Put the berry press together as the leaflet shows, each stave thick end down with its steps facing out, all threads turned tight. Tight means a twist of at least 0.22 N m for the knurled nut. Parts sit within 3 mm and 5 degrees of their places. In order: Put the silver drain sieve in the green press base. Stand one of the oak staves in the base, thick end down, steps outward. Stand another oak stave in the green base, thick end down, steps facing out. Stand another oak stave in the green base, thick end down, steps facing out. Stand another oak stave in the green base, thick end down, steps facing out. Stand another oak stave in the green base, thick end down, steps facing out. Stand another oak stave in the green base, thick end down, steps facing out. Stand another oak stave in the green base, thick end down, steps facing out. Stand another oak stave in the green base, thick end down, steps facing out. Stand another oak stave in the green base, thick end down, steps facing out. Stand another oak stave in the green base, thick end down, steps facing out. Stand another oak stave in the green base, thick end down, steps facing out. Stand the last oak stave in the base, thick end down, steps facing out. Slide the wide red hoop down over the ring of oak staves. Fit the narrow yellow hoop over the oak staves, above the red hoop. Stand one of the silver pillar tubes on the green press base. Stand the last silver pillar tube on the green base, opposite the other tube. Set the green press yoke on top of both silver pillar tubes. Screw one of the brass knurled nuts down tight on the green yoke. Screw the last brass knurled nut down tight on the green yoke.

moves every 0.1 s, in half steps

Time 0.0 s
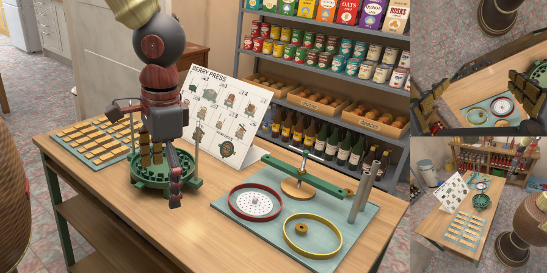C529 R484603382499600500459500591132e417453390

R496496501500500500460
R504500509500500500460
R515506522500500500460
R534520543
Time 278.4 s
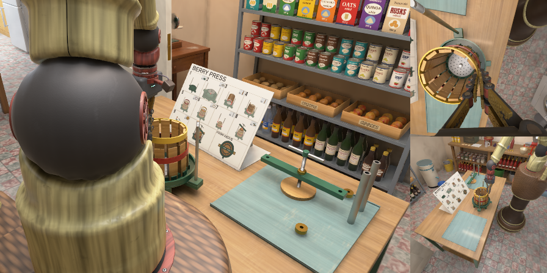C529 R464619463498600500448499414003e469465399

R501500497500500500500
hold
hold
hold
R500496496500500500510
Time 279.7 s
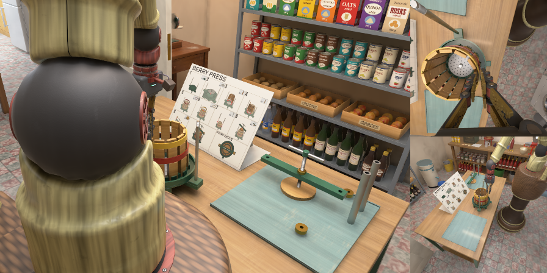C529 R464618463498600499448499414010e469465399

R500454496
R500448496
R499452498
R499466498
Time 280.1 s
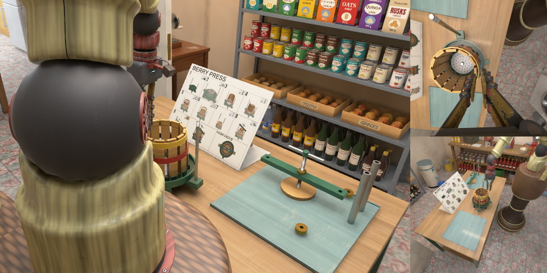C529 R464608463498600500448499414014e469459394

R499482498
R501494497
Re501498513
hold
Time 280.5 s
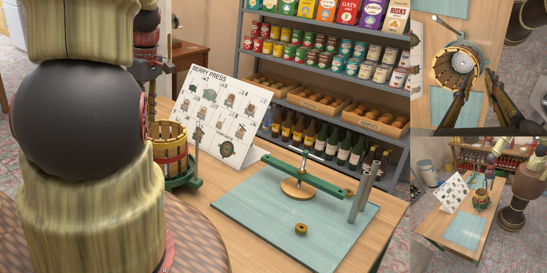C529 R464607463498600499448499414030e469458393

hold
hold
R515492490500500500506
R537488479
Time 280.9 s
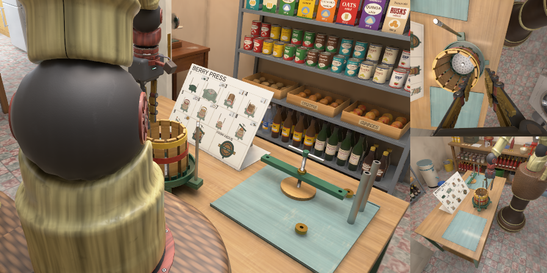C529 R466607462498600499448498414030e470458393

R572486465
R601488452
R619492442502500499500
R625494440
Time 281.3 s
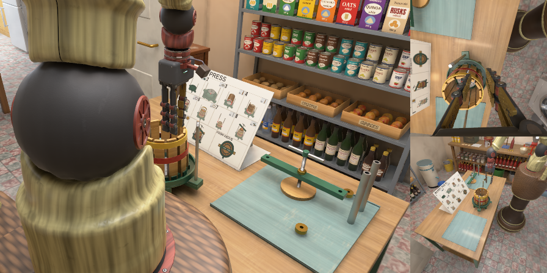C529 R489605452498600500448499414036e480454387

R624498445
R626502448
R627506452499500496500
R631506461
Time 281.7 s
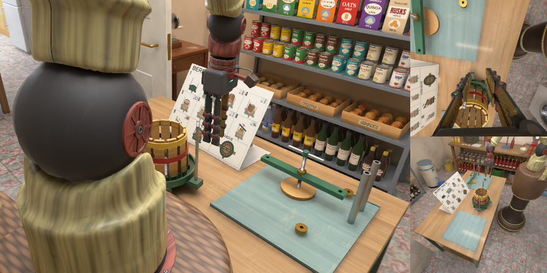C529 R516606441498600500448499414036e493453381

R635508471
R637510476
R636512481
R636510485
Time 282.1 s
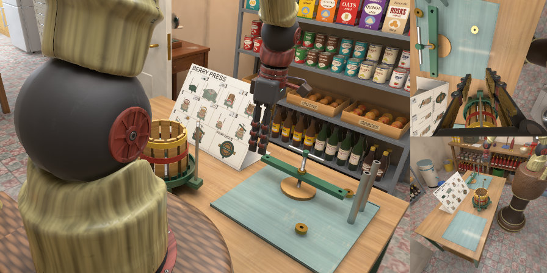C529 R546609437498600500448499414036e509457381

R637510489500500496500
R637510489
R637510489
R637510489
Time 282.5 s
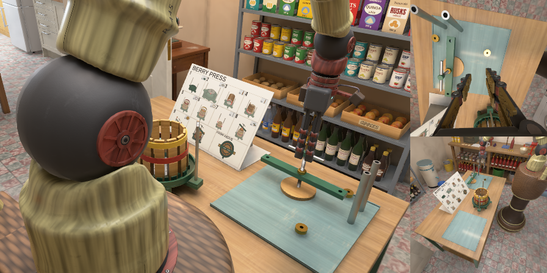C529 R576612435498600500448499414036e524465381

R637510489500500496500
R636512490
R627512491
R614512490
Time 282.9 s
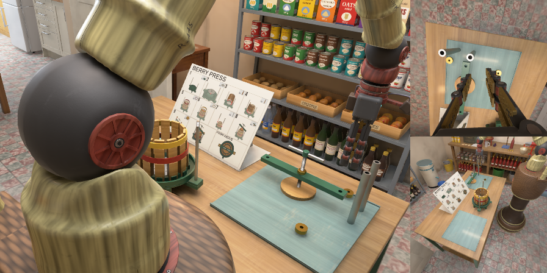C529 R604615434499600500448500414036e540477381

R583508491
R548506496
R519500499
R502498499
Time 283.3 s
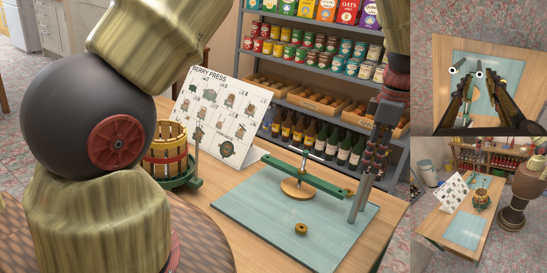C529 R614617433499600500448500414036e547483380

hold
hold
hold
hold
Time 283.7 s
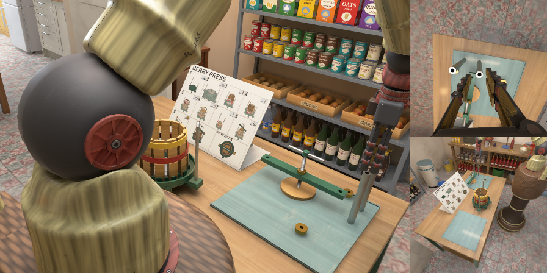C529 R614617433500600500448500414036e547483380

R496498501
R494498502
hold
hold
hold
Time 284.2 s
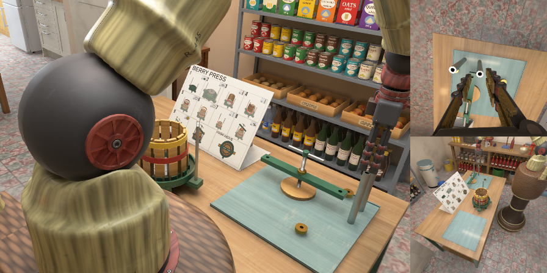C529 R614617433500600500448500414036e547483381

R497510499
R497524499
R497542497
R497552497
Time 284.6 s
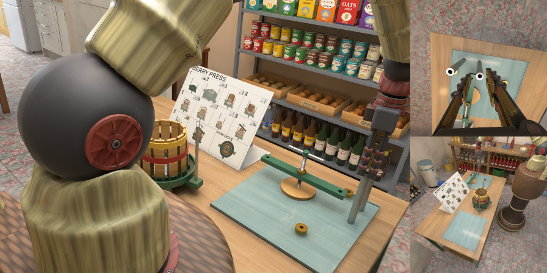C529 R614623433500600500448500414036e548487382

R496552495
R497544497
R499530498
R497518497500500500473
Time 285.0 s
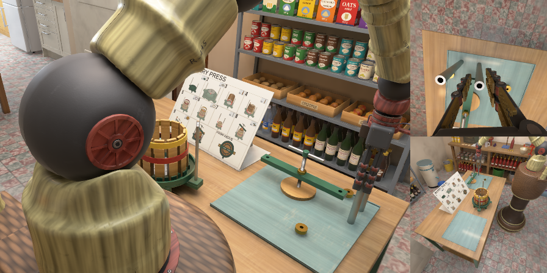C529 R614634432500600500448500414036e551493383

R497504499
hold
hold
hold
hold
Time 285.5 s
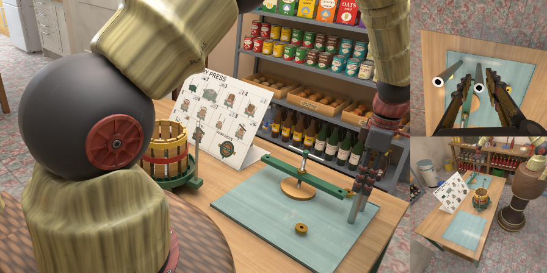C529 R614635432500600500448500414036e551494384

hold
hold
hold
hold
